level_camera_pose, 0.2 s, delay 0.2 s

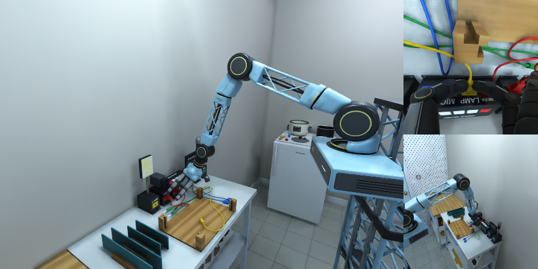R -91 665 1143, -41 90 13, -50 -10 -86, 6, tips 0 -17 158, 30 124 157, 0 12 161, -30 126 156. Camera 710, 0 28 96, 100 -1 0
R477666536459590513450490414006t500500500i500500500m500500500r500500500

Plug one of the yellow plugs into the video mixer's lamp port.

R476666536459590513450490414000t500510493i500502498m500483489
